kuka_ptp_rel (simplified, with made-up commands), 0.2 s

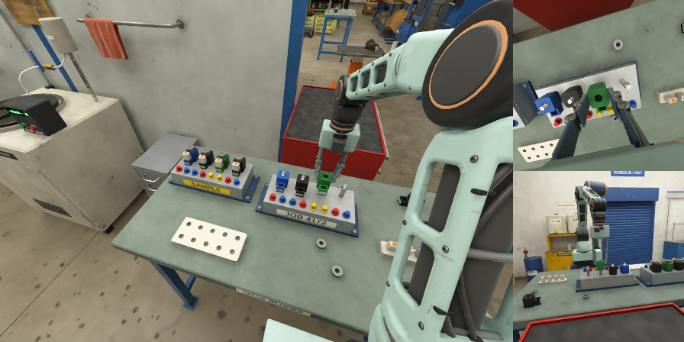R joints -2 26 9 94 -5 61 12, 530 78 159, 0 0 -100, 0 -100 0, 41. Torso joints 399. Base. Head 17 44. Camera -1 159 640, 69 21 -69, 29 -96 0

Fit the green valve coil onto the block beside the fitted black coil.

PTP_REL {A1 -0.05, A2 0.63, A3 -0.05, A4 0.83, A5 -0.15, A6 -1.46, A7 0.14}
GRIP(30.6)
